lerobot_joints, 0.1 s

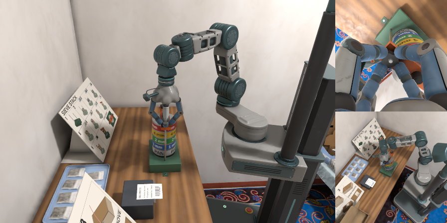R joints 51 -100 15 90 0 75 128, 418 163 1053, 0 0 -100, 20 -98 0, 23, tips 0 -21 156, 21 0 156, 0 21 156, -22 0 156. Torso joints 591. Base. Camera 264 956 1529, 16 -87 -47, -98 -19 2
{"j1.pos": 51.2, "j2.pos": -100.2, "j3.pos": 14.7, "j4.pos": 90.1, "j5.pos": 0.0, "j6.pos": 75.3, "j7.pos": 127.6, "grip.pos": 15, "thumb_x.pos": 0.0, "thumb_y.pos": -21.3, "thumb_z.pos": 155.7, "index_x.pos": 20.8, "index_y.pos": 0.0, "index_z.pos": 155.6, "middle_x.pos": 0.0, "middle_y.pos": 21.0, "middle_z.pos": 156.1, "ring_x.pos": -22.0, "ring_y.pos": 0.0, "ring_z.pos": 156.4, "t1.pos": 591.3, "forward.pos": 0.0, "left.pos": 0.0, "turn_left.pos": 0.0}

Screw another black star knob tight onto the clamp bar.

{"j1.pos": 51.1, "j2.pos": -100.1, "j3.pos": 14.5, "j4.pos": 89.9, "j5.pos": 0.0, "j6.pos": 75.6, "j7.pos": 128.6, "grip.pos": 12, "thumb_x.pos": 0.0, "thumb_y.pos": -22.3, "thumb_z.pos": 155.7, "index_x.pos": 21.7, "index_y.pos": 0.0, "index_z.pos": 155.6, "middle_x.pos": 0.0, "middle_y.pos": 22.0, "middle_z.pos": 156.1, "ring_x.pos": -23.0, "ring_y.pos": 0.0, "ring_z.pos": 156.4, "t1.pos": 591.5, "forward.pos": 0.1, "left.pos": 0.0, "turn_left.pos": 0.0}
